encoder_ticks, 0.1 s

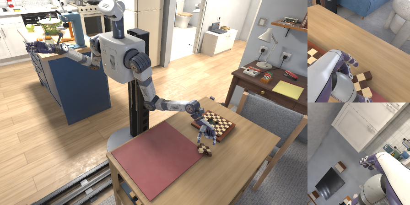R joints -15 39 34 138 -88 23 -130, 435 -286 463, 45 88 15, 80 -47 37, 96, tips 15 -12 123, 21 106 124, 4 106 125, -13 107 122, -28 104 102. L joints -16 -1 104 112 24 -67 58, -30 695 77, 56 40 -73, 71 -68 17, 55, tips 15 1 125, 15 -94 126, 6 -43 74, -10 -40 66, -21 -39 60. Torso joints 697. Base. Camera 720 955 883, -59 -55 -60, -71 71 5
1878,2488,2440,3615,1045,2314,566,96,15,-12,123,21,106,124,4,106,125,-13,107,122,-28,104,102,1861,2037,3226,3326,2321,1281,2705,55,15,1,125,15,-94,126,6,-43,74,-10,-40,66,-21,-39,60,697,0,0,2048

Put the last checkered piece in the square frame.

1878,2487,2441,3615,1047,2315,565,96,15,-12,123,21,106,124,4,106,125,-13,107,122,-28,104,102,1881,2034,3222,3323,2298,1290,2722,55,15,1,125,15,-94,126,6,-43,74,-10,-40,66,-21,-39,60,697,0,0,2048
